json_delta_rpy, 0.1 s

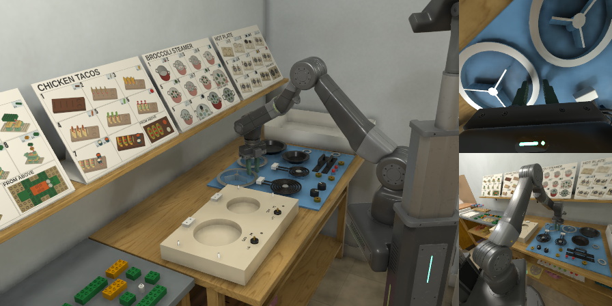R 481 442 28, 0 0 -100, 49 -87 0, 30. Base. Camera -1192 588 830, 92 -3 -39, -4 -100 -3

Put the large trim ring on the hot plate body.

{"arm": {"grip": 0.00}}
